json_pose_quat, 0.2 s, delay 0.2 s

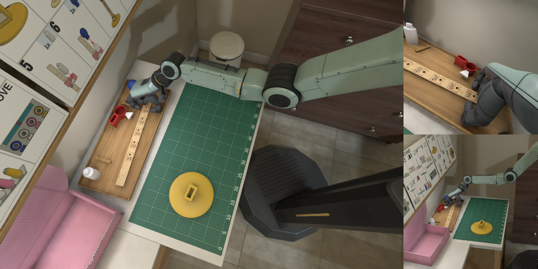R 477 589 3, -21 15 -97, 55 84 1, 24, tips 22 27 128, 22 86 130, 8 53 90, -14 48 80. Base. Camera 10 513 810, 33 -11 -94, -35 -94 -1
{"arm": {"position": [0.477, 0.589, 0.003], "rotation": [0.123, -0.283, -0.950, -0.041], "gripper": 0.024, "thumb": [0.022, 0.027, 0.128], "index": [0.022, 0.086, 0.130], "middle": [0.008, 0.053, 0.090], "ring": [-0.014, 0.048, 0.080]}, "base": [0.000, 0.000, 0.000]}

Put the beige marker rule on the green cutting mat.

{"arm": {"position": [0.476, 0.588, 0.000], "rotation": [0.125, -0.283, -0.950, -0.037], "gripper": 0.012, "thumb": [0.022, 0.035, 0.128], "index": [0.023, 0.079, 0.130], "ring": [-0.014, 0.048, 0.079]}}
